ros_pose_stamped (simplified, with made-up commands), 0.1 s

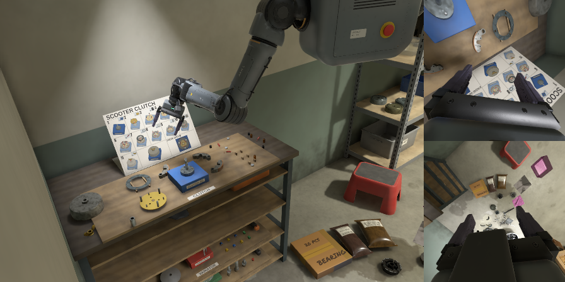R 454 -486 401, 0 0 -100, 0 -100 0, 94. L 362 633 211, -2 48 -88, 23 86 46, 94. Base. Camera -985 657 899, 85 -15 -50, -21 -98 -7
right_pose: {position: {x: 0.4536, y: -0.4856, z: 0.4009}, orientation: {x: 1.000, y: 0.000, z: 0.000, w: 0.000}}
right_gripper: {position: 0.0940}
left_pose: {position: {x: 0.3624, y: 0.6326, z: 0.2112}, orientation: {x: -0.109, y: -0.963, z: -0.244, w: 0.038}}
left_gripper: {position: 0.0940}
base: {forward: 0.0000, left: 0.0000, turn_left: 0.000}

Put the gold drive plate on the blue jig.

right_pose: {position: {x: 0.4535, y: -0.4856, z: 0.4010}, orientation: {x: 1.000, y: 0.000, z: 0.000, w: 0.000}}
left_pose: {position: {x: 0.3480, y: 0.6470, z: 0.2163}, orientation: {x: 0.001, y: -0.979, z: -0.205, w: 0.012}}
